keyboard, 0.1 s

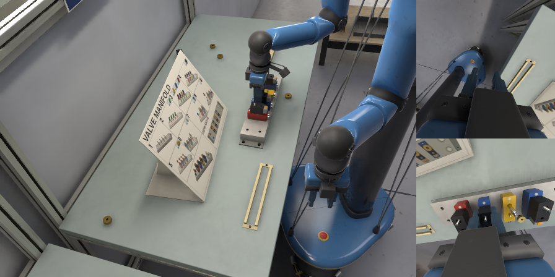R 107 867 991, 0 100 0, 31 0 95, 26. L 217 813 513, 0 100 0, -99 0 13, 36. Base. Camera 953, -6 73 68, 100 9 0

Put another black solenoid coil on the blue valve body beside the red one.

R> f2 x26
